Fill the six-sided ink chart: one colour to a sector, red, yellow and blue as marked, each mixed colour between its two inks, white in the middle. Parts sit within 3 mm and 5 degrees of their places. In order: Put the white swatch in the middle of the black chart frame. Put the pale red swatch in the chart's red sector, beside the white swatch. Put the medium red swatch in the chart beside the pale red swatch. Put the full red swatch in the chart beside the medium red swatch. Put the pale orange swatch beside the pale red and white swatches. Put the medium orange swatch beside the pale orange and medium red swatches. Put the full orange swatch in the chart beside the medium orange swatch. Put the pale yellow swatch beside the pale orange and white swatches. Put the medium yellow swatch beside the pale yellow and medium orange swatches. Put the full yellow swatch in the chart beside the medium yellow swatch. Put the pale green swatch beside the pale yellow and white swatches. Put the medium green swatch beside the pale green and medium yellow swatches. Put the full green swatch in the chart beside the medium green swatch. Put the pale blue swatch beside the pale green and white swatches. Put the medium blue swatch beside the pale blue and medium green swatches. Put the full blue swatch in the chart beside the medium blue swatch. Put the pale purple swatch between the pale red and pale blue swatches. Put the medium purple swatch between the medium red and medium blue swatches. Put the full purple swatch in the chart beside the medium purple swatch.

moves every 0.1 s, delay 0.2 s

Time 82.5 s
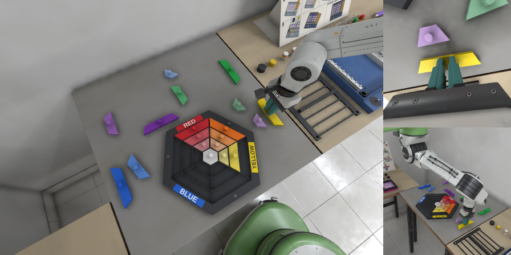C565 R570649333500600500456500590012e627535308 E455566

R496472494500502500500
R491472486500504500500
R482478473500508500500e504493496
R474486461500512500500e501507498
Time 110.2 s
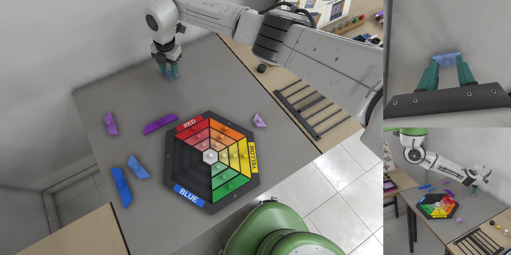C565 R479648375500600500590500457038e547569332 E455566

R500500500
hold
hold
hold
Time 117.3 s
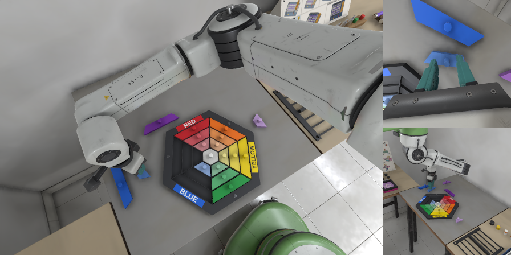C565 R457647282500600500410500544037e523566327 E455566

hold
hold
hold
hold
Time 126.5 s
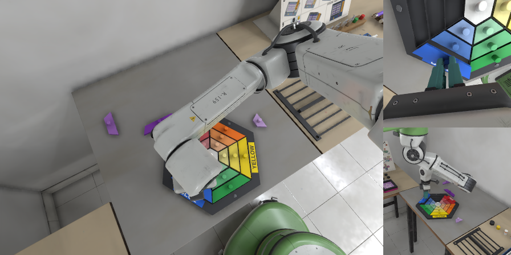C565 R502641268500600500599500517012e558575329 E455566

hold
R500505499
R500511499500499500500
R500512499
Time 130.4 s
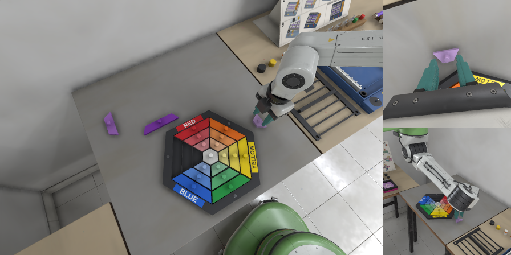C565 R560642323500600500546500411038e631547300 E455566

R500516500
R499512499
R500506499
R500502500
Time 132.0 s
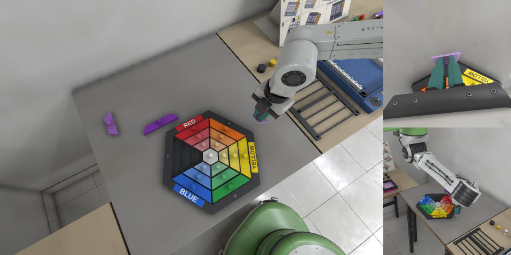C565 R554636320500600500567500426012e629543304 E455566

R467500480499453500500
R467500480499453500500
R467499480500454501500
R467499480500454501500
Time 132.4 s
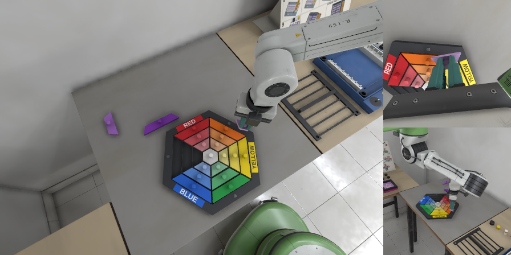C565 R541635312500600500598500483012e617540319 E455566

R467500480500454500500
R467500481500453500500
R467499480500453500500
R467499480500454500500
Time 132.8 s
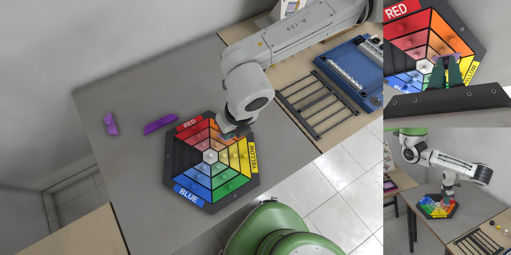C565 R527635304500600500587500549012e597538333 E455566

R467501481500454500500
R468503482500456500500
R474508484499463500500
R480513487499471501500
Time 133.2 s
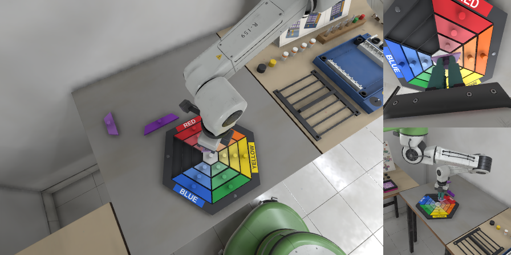C565 R513635296500600500537500593012e571536342 E455566

R488514493500483501500
R494511496500492500500
R499506499
hold
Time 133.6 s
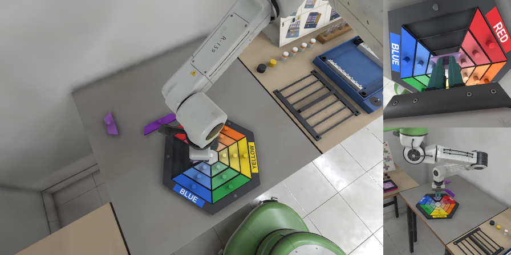C565 R506640291500600500502500600012e554537343 E455566

hold
hold
R500506500
R500511500
R500512500
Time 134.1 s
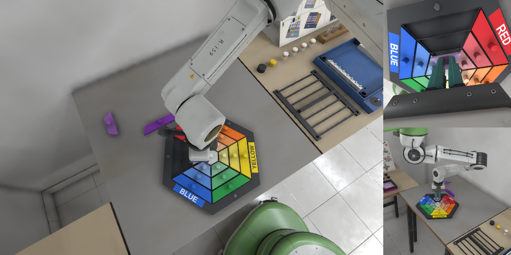C565 R505641291500600500500500600012e553538343 E455566

R501509500
R501505500
R500503500500500500513
hold
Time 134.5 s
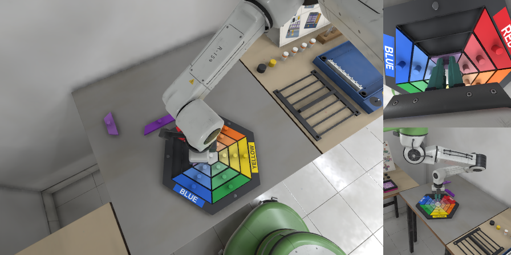C565 R506646291500600500501500600012e552541342 E455566

hold
hold
hold
hold
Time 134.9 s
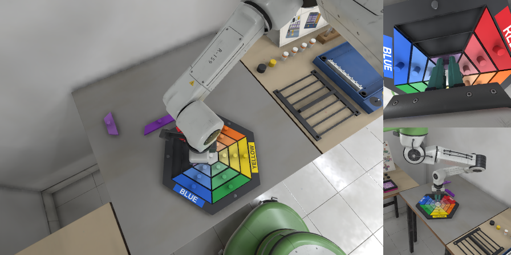C565 R506647291500600500501500600012e552542342 E455566

hold
hold
R500493500
R499486500
R494482502500499500500
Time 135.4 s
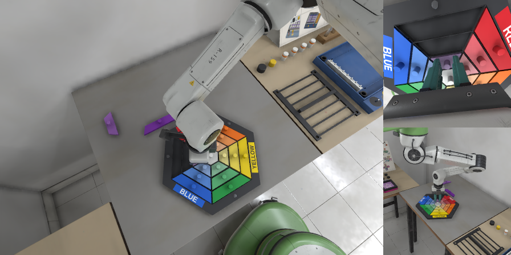C565 R506647291500600500501500600025e552542342 E455566

R487482505500498500513
R473486510500496500500
R462491515500493500500
R452496518500491500500
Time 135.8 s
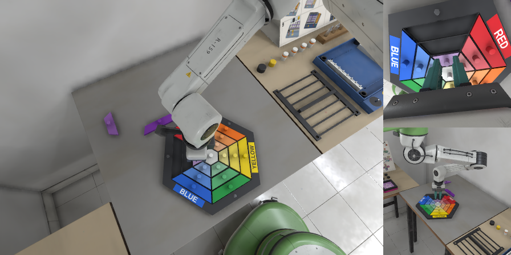C565 R503640292500600500499500600025e551537343 E455566

R448498520500491500500
R447499521500491500500
R447500521500491501500
R446500520500490501500
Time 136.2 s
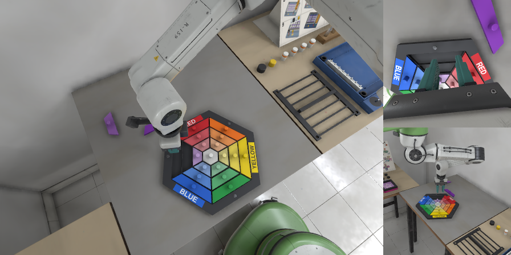C565 R484638299501600500488500599038e539534342 E455566

R446500520500490501500
R447499520500491500500
R447500521501491500500
R447500520501491501500
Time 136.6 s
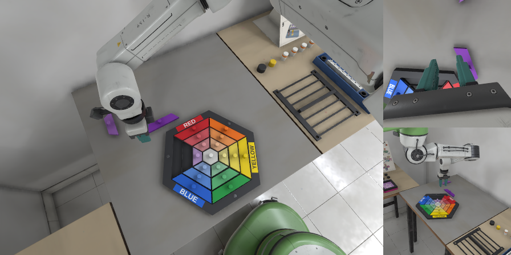C565 R461638308500600499474501597038e525536338 E455566

R450502519500491501500
R457505517500492501500
R468509513501494501500
R481509508501496501500
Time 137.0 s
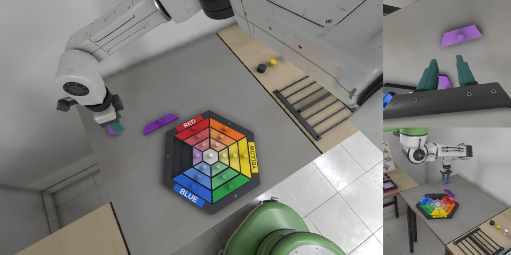C565 R439638316500600499462501592038e511541331 E455566

R491507504
hold
hold
hold
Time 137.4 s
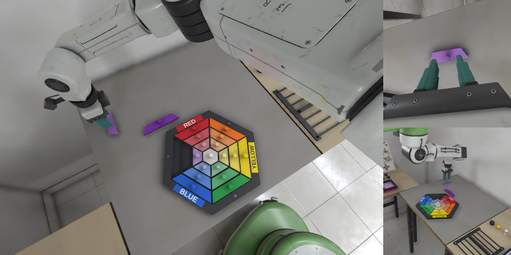C565 R429641320500600500456500590038e503546325 E455566

hold
hold
R500508500
R500516500500500500462
R501518500
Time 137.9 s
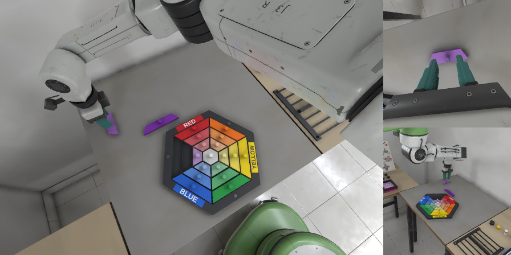C565 R429642320500600500456500590038e503546325 E455566

R501513500
R500507500
hold
hold
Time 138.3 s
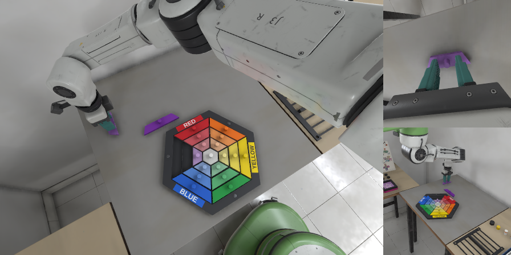C565 R430648320500600500456500590029e503551323 E455566

hold
hold
hold
R500489500
R501478499500499500500
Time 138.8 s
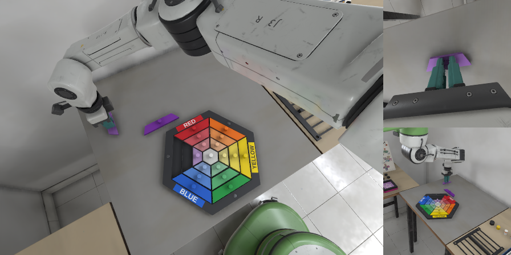C565 R429649320500600500456500590012e502551323 E455566

R505471498500495500500
R511472495500488499500
R521477491500477499500
R530485487500466500500
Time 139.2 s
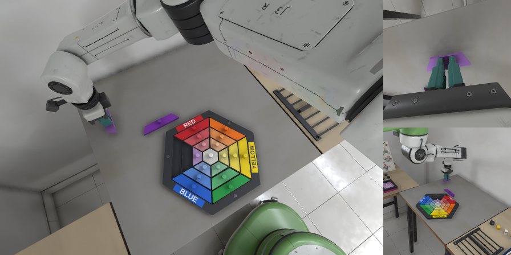C565 R430641319499600500453500588012e504546325 E455566

R537493485500458500500
R540498483499455499500
R541500482499453499500
R542500482500453500500
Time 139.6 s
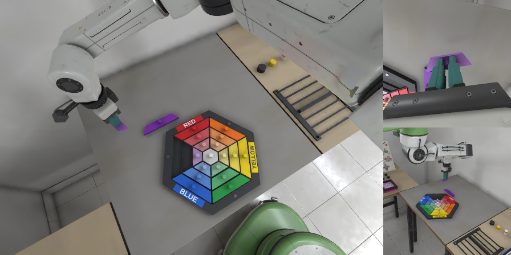C565 R442634315499600501419499559012e513538333 E455566

R542500482500453500500
R542500482500453499500
R541500481500453499500
R542499482500453499500
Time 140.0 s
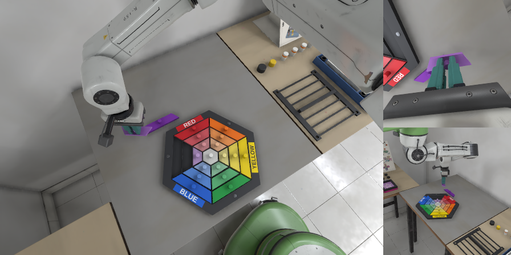C565 R459635307499600500400499494012e524534338 E455566

R542499482500452499500
R541500482500453499500
R540501482499453500500
R539503483499455500500
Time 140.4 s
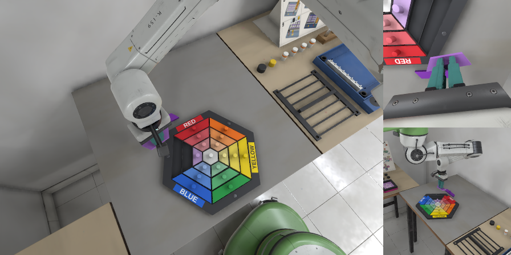C565 R477634300500600501428500431012e531528340 E455566

R534508486500462499500
R526513489500471499500e504508501
R515513493500483500500e509518501
R507511497500492500500e508517501
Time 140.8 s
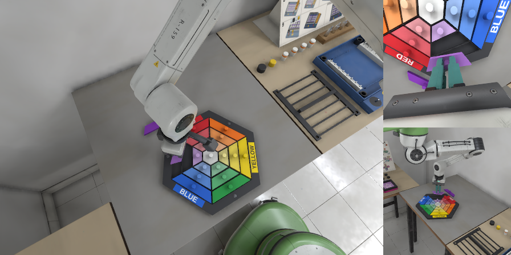C565 R493636293500600500483500401012e533523341 E455566

R502506499e503509500
Re502505500
hold
hold
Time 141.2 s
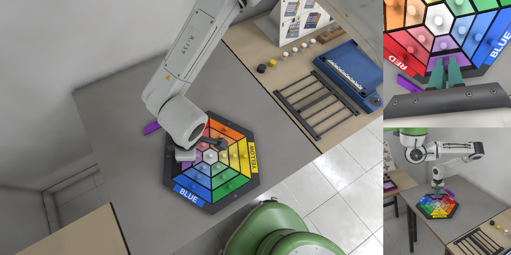C565 R497641291500600500500500400012e536530341 E455566

hold
hold
R500506500
R499512501
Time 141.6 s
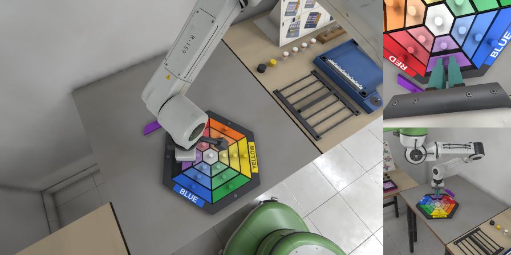C565 R497641291500600500500500400012e536529342 E455566

R499513500
R500509499
R500505500
R500503500500500500513
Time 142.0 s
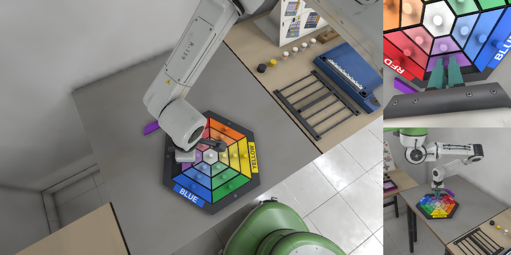C565 R497645291500600500500500400012e535532341 E455566

R500502500
hold
hold
hold
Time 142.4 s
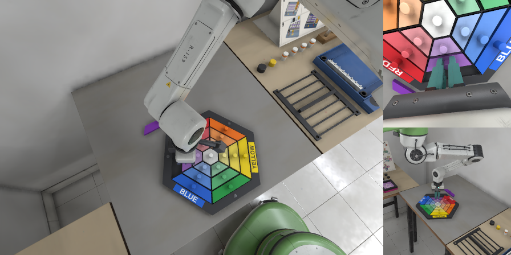C565 R497646291500600500500500400012e535534341 E455566

hold
hold
hold
R500493500
R500486500
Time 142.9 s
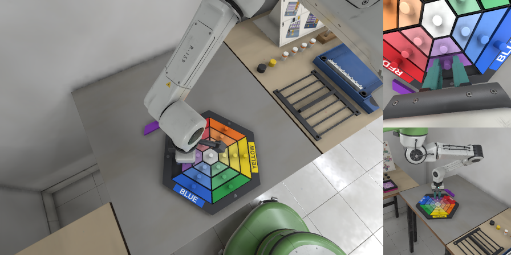C565 R497647291500600500500500400025e535534341 E455566

R497481504500504500500
R492481510500510500513
R485486520500519500500
R478491528500527500500
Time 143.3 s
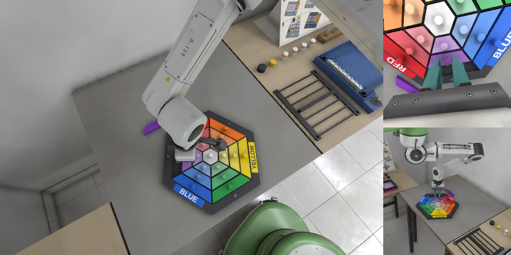C565 R496642292500600500498500400025e536530341 E455566

R473496535500534500500e511504502
R470498538500537500500e508509501
R470501539500538500500e504512500
R471502537501536500500e498511499
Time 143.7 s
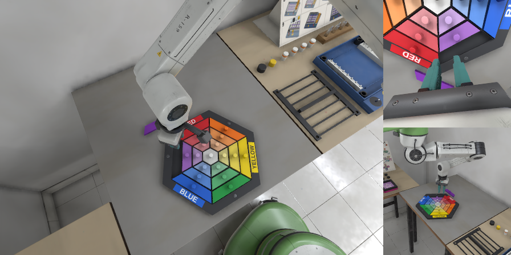C565 R488638303500600500462500408032e540528342 E455566

R476505531501531501500e496513498
R481508524500523501500
R489509514500514500500
R494507506501506500500
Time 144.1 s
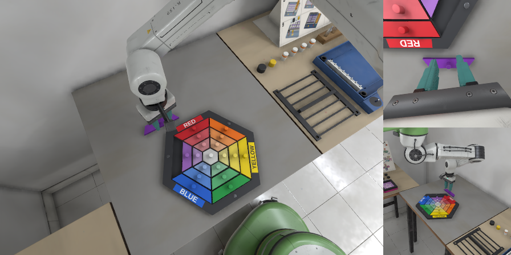C565 R476639318500600500421500439038e540533342 E455566

hold
R500501501500500501500
hold
hold
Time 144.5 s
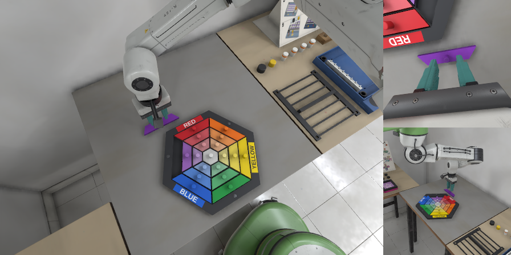C565 R473642322500600500413500450038e538537341 E455566

R500508499
R500516500500500500462
R500517500
R501512500
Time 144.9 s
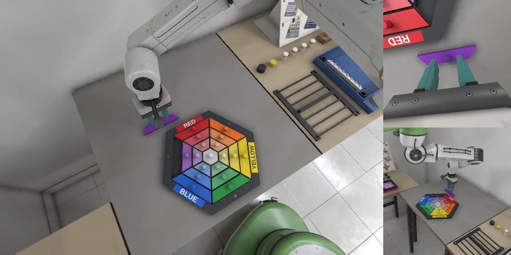C565 R473643322500600500413500450038e538538341 E455566

R501506500
R500502500
hold
hold
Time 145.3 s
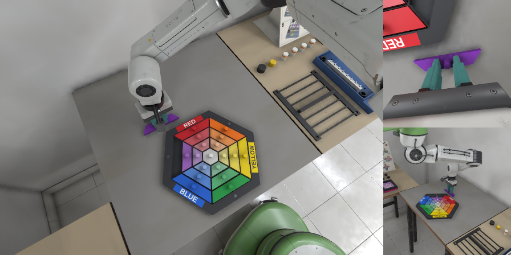C565 R473649322500600500413500450022e537541340 E455566

hold
hold
R500489500
R500479499500501500500
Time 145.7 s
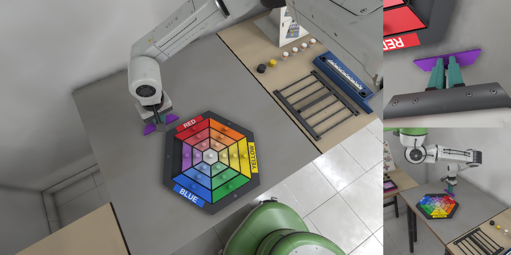C565 R473649322500600500413500450012e537541340 E455566

R502472497500506500500
R504472493500513499500
R507477487500524500500
R509485481500535500500
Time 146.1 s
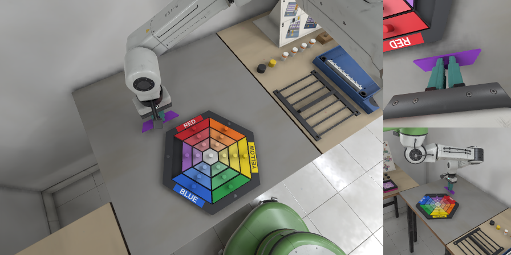C565 R473640321500600500411500455012e539536341 E455566

R512493478500544500500
R513497475500549500500
R514499474500550500500e507510500
R513500474500550500500
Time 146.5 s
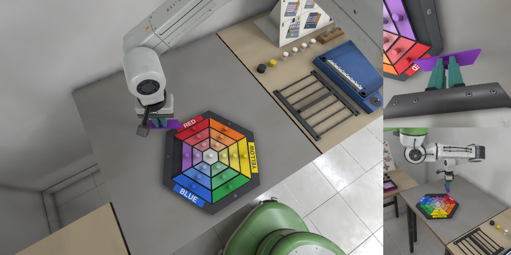C565 R477635313500600500400500507012e541532342 E455566

R513500474500550500500
R513500474500551500500
R513501475500550500500
R513503476500548500500
